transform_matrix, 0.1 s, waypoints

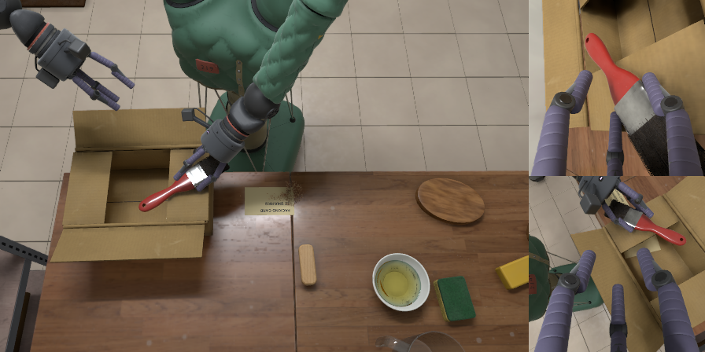R 468 -97 304, 7 72 -69, 92 21 32, 50. L 538 55 147, 64 -51 -57, -77 -50 -41, 59. Camera 830 317 1019, -36 -11 -93, -30 96 1
right matrix: -0.380 0.922 0.071 0.468 0.655 0.214 0.724 -0.097 0.653 0.321 -0.686 0.304; gripper: 0.050
left matrix: 0.073 -0.766 0.639 0.538 -0.701 -0.495 -0.513 0.055 0.709 -0.411 -0.573 0.147; gripper: 0.059

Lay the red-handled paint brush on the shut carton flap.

right matrix: -0.379 0.923 0.070 0.468 0.655 0.214 0.724 -0.097 0.653 0.321 -0.686 0.304
left matrix: 0.074 -0.765 0.640 0.538 -0.701 -0.496 -0.512 0.055 0.709 -0.411 -0.573 0.149; gripper: 0.073
